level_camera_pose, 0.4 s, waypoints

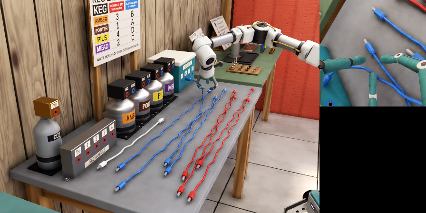R 269 585 1758, 15 74 65, -16 67 -73, 31, tips 0 -21 199, 19 11 200, -19 11 199. Base. Camera 643, 0 37 93, 100 0 0
R567646689515574565484567427031t500500500i500500500m500500500 B500500500

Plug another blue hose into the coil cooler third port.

R569656699515575564483566427030t500499500
